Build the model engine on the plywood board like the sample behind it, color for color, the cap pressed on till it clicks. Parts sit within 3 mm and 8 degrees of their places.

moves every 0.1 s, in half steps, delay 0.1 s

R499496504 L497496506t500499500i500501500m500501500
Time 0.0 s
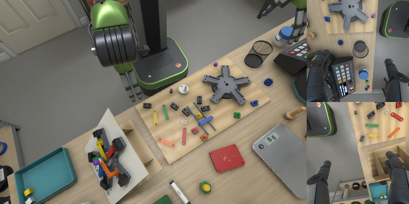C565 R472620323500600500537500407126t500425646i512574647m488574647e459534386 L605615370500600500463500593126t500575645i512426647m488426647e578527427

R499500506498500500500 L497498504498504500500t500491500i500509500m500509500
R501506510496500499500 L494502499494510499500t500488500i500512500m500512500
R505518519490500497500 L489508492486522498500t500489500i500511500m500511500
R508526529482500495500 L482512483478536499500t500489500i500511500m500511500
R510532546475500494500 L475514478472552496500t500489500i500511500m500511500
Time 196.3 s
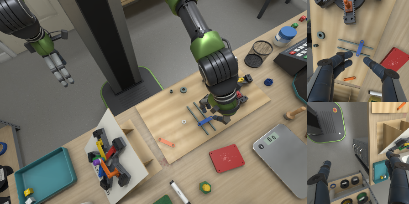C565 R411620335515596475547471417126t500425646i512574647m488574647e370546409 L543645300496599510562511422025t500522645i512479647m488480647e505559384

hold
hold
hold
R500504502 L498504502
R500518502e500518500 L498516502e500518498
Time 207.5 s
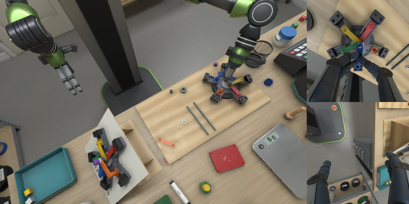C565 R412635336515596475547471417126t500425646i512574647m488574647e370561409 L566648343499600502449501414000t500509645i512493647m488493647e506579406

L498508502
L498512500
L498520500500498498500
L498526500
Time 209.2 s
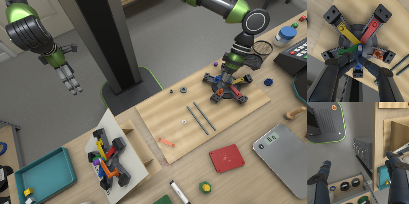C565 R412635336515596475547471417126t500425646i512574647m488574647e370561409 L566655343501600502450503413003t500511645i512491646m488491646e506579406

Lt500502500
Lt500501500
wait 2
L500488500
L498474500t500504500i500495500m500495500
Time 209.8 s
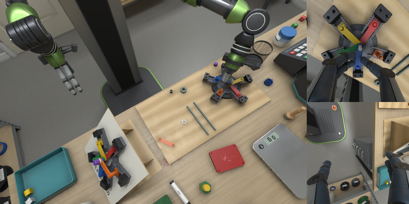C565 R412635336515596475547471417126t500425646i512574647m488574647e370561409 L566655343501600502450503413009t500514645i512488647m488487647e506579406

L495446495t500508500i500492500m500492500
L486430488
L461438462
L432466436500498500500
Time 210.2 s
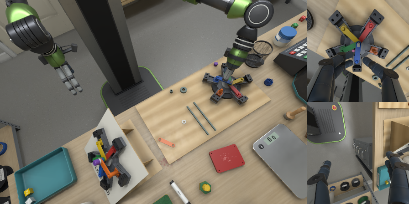C565 R412635336515596475547471417126t500425646i512574647m488574647e370561409 L565647342502600502450503413023t500521645i512481647m488481647e504579407

L411494414
L401510405502496500500
L399518401
L399520401500496500500
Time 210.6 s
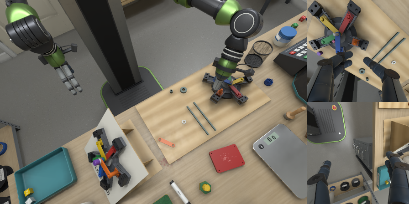C565 R411635336515596474547471417126t500425646i512574647m488574647e370561409 L551645328502600503451504413025t500522645i512480647m488480647e502579406

L397522400
L397522400498496500500
L397522400500496500500
L399522403500496500500
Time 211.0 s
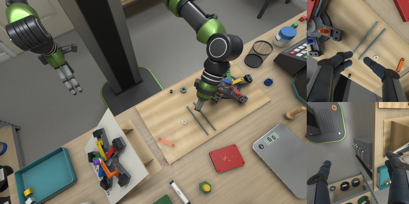C565 R411635336515596475547471417126t500425646i512574647m488574647e370561409 L534649311502600504453505412025t500522645i512480647m488480647e501578401

L399520401500496500500
L399520401498496500500
L397520400498496500500
L401522405498496500500
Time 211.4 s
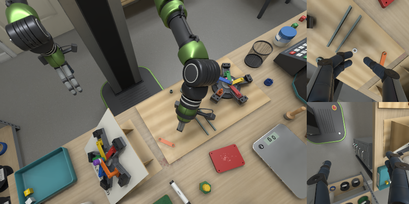C565 R411635335515596475547471417126t500425646i512574647m488574647e370561409 L518653295503600505455506411025t500522645i512480647m488480647e501576390

L411528414
L427534431500498502500
L452538455500498502500
L475534478
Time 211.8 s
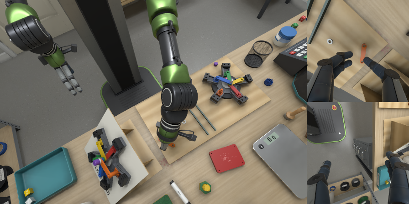C565 R411635335515596475547471417126t500425646i512574647m488574647e370561409 L504658281502600505457506410025t500522645i512480647m488480647e499571375

L491522493
hold
L500502502
hold
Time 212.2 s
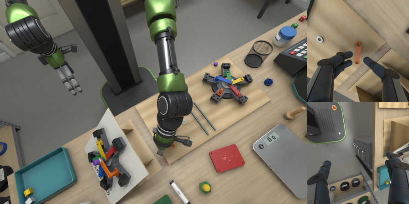C565 R411635335515596475547471417126t500425646i512574647m488574647e370561409 L502662278502600505457505410025t500522645i512480647m488480647e499568369

hold
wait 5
L499498504
hold
hold
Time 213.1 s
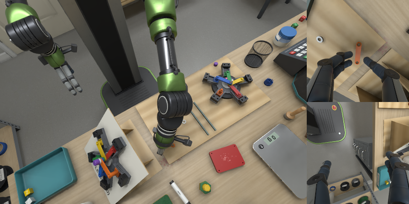C565 R411635335515596475547471417126t500425646i512574647m488574647e370561409 L502662279502600505457505410025t500522645i512480647m488480647e499568369

hold
L500504502
L499512504
L499522504
L499528504
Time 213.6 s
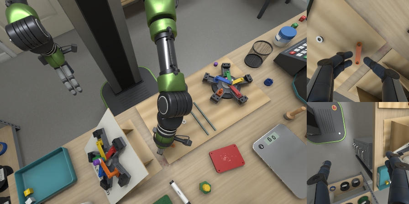C565 R411635335515596475547471417126t500425646i512574647m488574647e370561409 L502663279502600505457505410025t500522645i512480647m488480647e499568369

L501526504
L501520504
hold
hold
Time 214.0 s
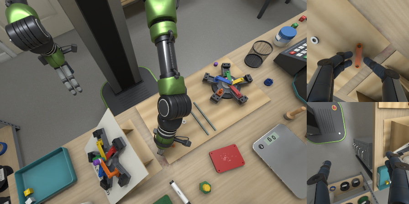C565 R411635335515596475547471417126t500425646i512574647m488574647e370561409 L502667279502600505457505410025t500522645i512480647m488480647e499566366

L500500502
hold
Lt500495500i500505500m500505500
hold
Li500505500m500505500
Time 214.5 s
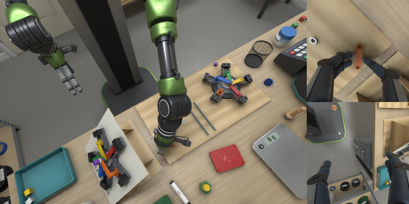C565 R411635335515596475547471417126t500425646i512574647m488574647e370561409 L502668279502600505457505410024t500521645i512480647m488480647e499566366

Lt500495500i500505500m500505500
Lt500495500i500505500m500505500
Li500505500m500505500
Lt500495500i500505500m500505500
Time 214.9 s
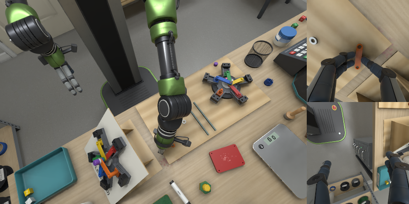C565 R411635335515596475547471417126t500425646i512574647m488574647e370561409 L502668279502600505457505410012t500515645i512486647m488486647e499566366

Lt500495500i500505500m500505500
Lt500498500i500501500m500505500
Lt500497499i500504499m500503499
Lt500494498i500507498m500506498
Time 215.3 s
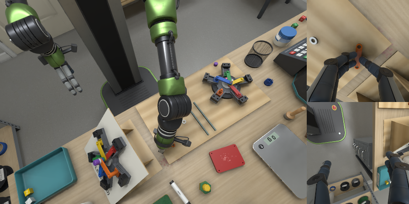C565 R411635335515596475547471417126t500425646i512574647m488574647e370561409 L502668279502600505457505410004t500511646i512490647m488490647e499566366

Lt500493497i500507497
Lm500505498
Li500505498
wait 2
R500494502 L500496502
R500482502e500482500 L500484502e500482500
R500462502e500464500 L500464502e500466502
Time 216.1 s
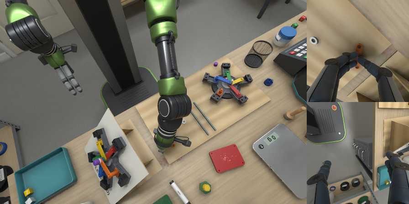C565 R411635335515596475547471417126t500425646i512574647m488574647e370561409 L502668279502600505457505410000t500508645i512492647m488492647e499566366

R499446504e500448500 L500444502e499452504
R499436504e500444502 L499434504e499450510
R499436504e500444500 L499436504e499450508
R500444502e500446498 L500444502e500446500
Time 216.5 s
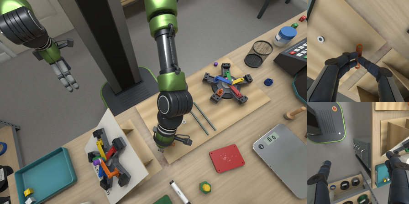C565 R411627335515596475547471417126t500425646i512574647m488574647e370554409 L502660279502600505457505410000t500508645i512492647m488492647e499560367

R500462502e500454498 L500462500e500444488
Le500462488
hold
hold
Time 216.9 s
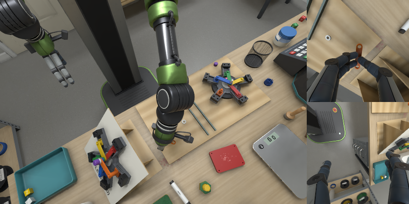C565 R411620336515596475547471417126t500425646i512574647m488574647e370546409 L502653279502600505457505410000t500508645i512492647m488492647e499551366

hold
hold
hold
L508496511500508500500
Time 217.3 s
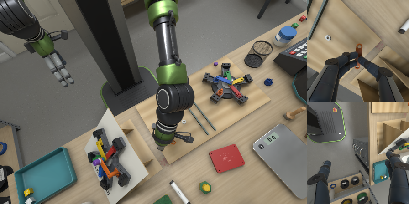C565 R411620335515596475547471417126t500425646i512574647m488574647e370546409 L502653279502600505457505410000t500508645i512492647m488492647e499551366

L519494519500518500500
L541492538500538502500
L563488554500556502500
L581484570497572504500
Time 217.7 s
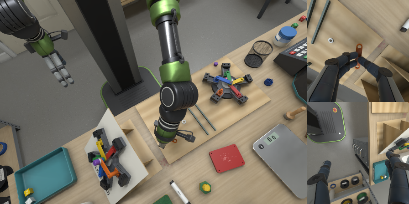C565 R411620335515596475547471417126t500425646i512574647m488574647e370546409 L504653282502600505449505414000t500508645i512492647m488492647e501553368

R502498502 L592482580497582504500
L597480585499588504500
L599480585499590504500
L599480587501590504500
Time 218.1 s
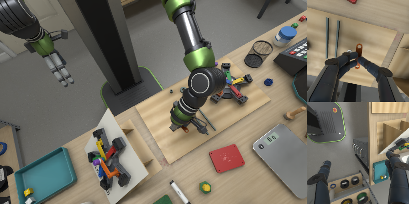C565 R411620336515596475547471417126t500425646i512574647m488574647e370546409 L518650294502600502418503443000t500508645i512492647m488492647e507556376

L599480587502590502500
L599480587502590502500
L601480587500592502500
L601480587500592500500
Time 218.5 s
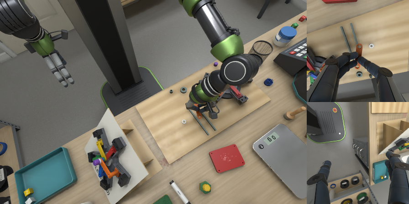C565 R412620335515596475547471417126t500425646i512574647m488574647e370546409 L535647307502600501400502492000t500508645i512492647m488492647e514555378

L601480587500592500500
L601480587502590498500
L599482585502590498500
L592492580502584498500
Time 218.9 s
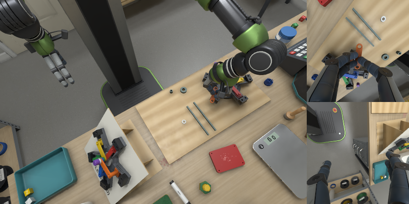C565 R412620336515596475547471417126t500425646i512574647m488574647e370546409 L551644321501600498409502542000t500508645i512492647m488492647e520554379

L579504570502572498500
L556520548502550498500
L532528527503528496500
L513524510
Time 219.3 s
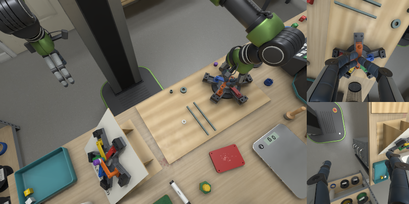C565 R412620336515596475547471417126t500425646i512574647m488574647e370546409 L565644333500600498435502576000t500508645i512492647m488492647e524553380

hold
L500502502500502498500
hold
hold
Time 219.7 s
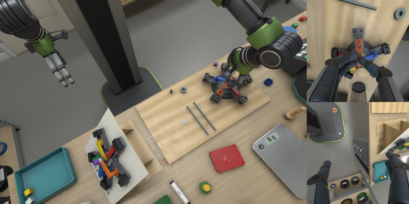C565 R412620335515596475547471417126t500425646i512574647m488574647e370546409 L567647334501600499439502579000t500508645i512492647m488492647e526552379

hold
hold
hold
hold
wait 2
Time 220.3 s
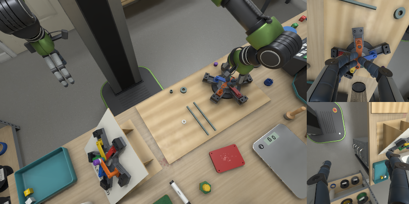C565 R412620336515596475547471417126t500425646i512574647m488574647e370546409 L567647334501600498439502579000t500508645i512492647m488492647e525552379

L498498500
hold
hold
hold
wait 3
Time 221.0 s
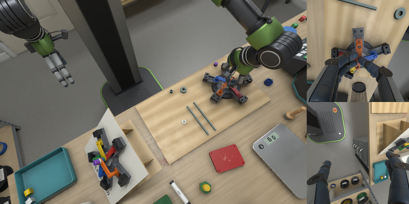C565 R412620335515596475547471417126t500425646i512574647m488574647e370546409 L567647334501600498439502579000t500508645i512492647m488492647e525552379

L500502502498498500500
L500506500498498498500
L500510500498498498500
L500512500
L500514502
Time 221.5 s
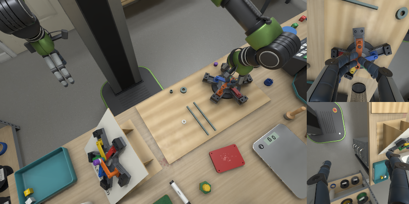C565 R412620336515596475547471417126t500425646i512574647m488574647e370546409 L567649334502600498438503579000t500508645i512492647m488492647e526552378

L497516504
L497516504
L500514502
L500512500
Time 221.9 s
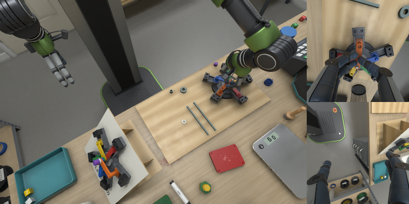C565 R412620335515596475547471417126t500425646i512574647m488574647e370546409 L567651334502600498438503579000t500508645i512492647m488492647e527551377

L500512500
L498510502
hold
hold
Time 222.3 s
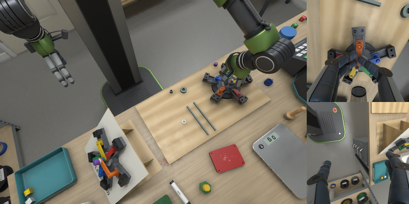C565 R412620335515596475547471417126t500425646i512574647m488574647e370546409 L567654334502600498438503579000t500508645i512492647m488492647e529549375

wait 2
Lt500498499i500503499m500502499
Lt500502500i500499499m500498499
Lt500505501i500496500m500496500
Lt500505501i500495500m500495500
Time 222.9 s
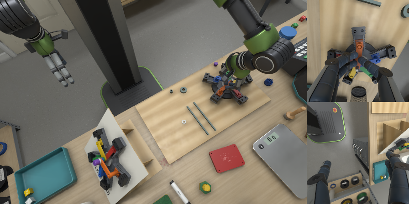C565 R412620336515596475547471417126t500425646i512574647m488574647e370546409 L567654334502600498438503579000t500509645i512492646m488492646e529549375

hold
hold
hold
hold
L500486502
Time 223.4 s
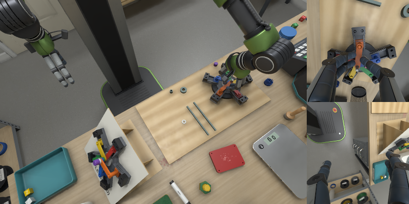C565 R412620336515596475547471417126t500425646i512574647m488574647e370546409 L567654334502600498438503579009t500513646i512488646m488487646e529549375

L498470500500502500500t500505500i500496500m500496500
L491446495500510500500t500508500i500493500m500493500
L480432487500524500500t500507500i500493500
L463446475500546500500
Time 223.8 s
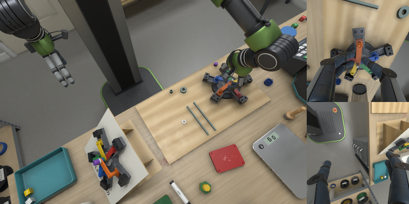C565 R412620335515596475547471417126t500425646i512574647m488574647e370546409 L566648334502600498441503580018t500519646i512483646m488483646e526551378

L447474462502566500500
L438500455502580500500
L434512450502586500500
L434516450502588502500
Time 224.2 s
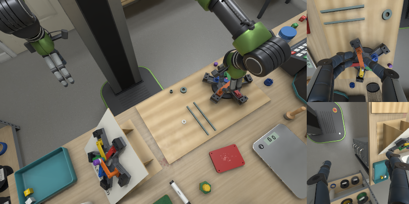C565 R412620336515596475547471417126t500425646i512574647m488574647e370546409 L558644328501600498473502596024t500521646i512480647m488480646e519554378

L434516450500588502500
L434516452500588502500
L434516452500588500500
L432516452500586500500
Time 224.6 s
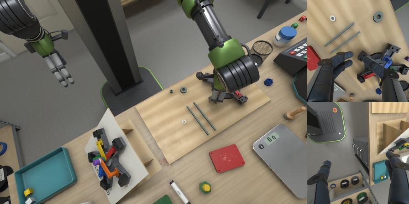C565 R412620335515596475547471417126t500425646i512574647m488574647e370546409 L548647319499600498523502597024t500521646i512480647m488480646e513554374

L434516452498586502500
L434518450498586502500
L434518450498588502500
L434516452498588502500
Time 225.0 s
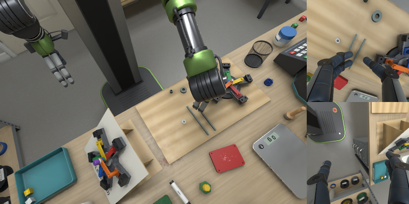C565 R411620335515596475547471417126t500425646i512574647m488574647e370546409 L537650311497600499567503574024t500521646i512480647m488480646e506554372

L434516452496586501500
L440516457496580501500
L445514460496572501500
L458510470498556502500
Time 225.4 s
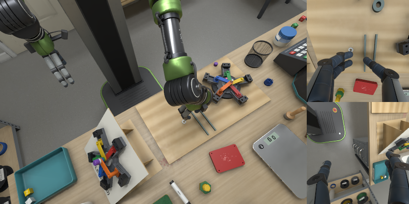C565 R411620335515596475547471417126t500425646i512574647m488574647e370546409 L526653303496600500594504534024t500521646i512480647m488480646e501554371

L471506480498538502500
L485504490498520502500
hold
hold
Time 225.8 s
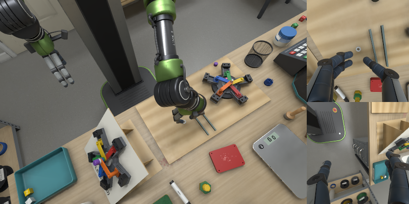C565 R411620335515596475547471417126t500425646i512574647m488574647e370546409 L521654299495600500599505513024t500521646i512480647m488480646e498554371

hold
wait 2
R500500502
R500510502e500508500 L500508502e500508500
R500526502e500524500 L500524502e500524500
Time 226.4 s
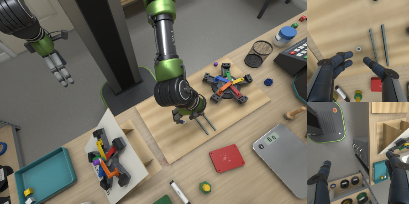C565 R411620335515596475547471417126t500425646i512574647m488574647e370546409 L521654299495600499599505513024t500521646i512480647m488480646e498554371

R500540502e500540500 L500538502e500540500
R500542502e500544500 L500542502e500546502
R500530502e500534500 L500532502e500536502
L500516502
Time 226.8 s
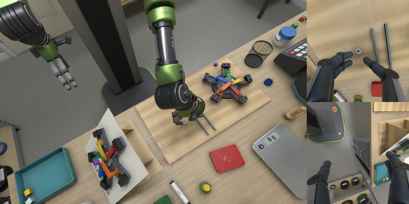C565 R411626335515596475547471417126t500425646i512574647m488574647e370551409 L521660299495600499599505513024t500521646i512480647m488480646e498559371

hold
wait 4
R500500502
hold
hold
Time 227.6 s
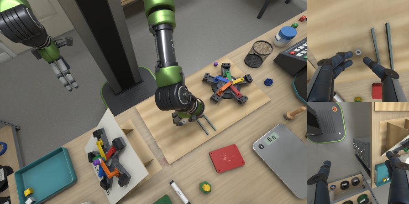C565 R411627335515596475547471417126t500425646i512574647m488574647e370553409 L521662299495600499599505513024t500521646i512480647m488480646e498562371

L498506502
L498514502500502500500
L498524502
L498528502
L498526502
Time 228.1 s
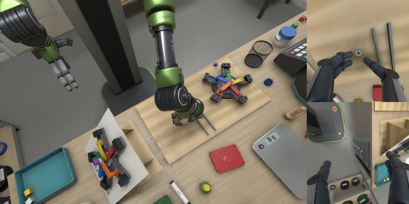C565 R411627335515596475547471417126t500425646i512574647m488574647e370553409 L521664299495600500599505512024t500521646i512480647m488480646e499561369

L498520502
L500512502
hold
L500500502
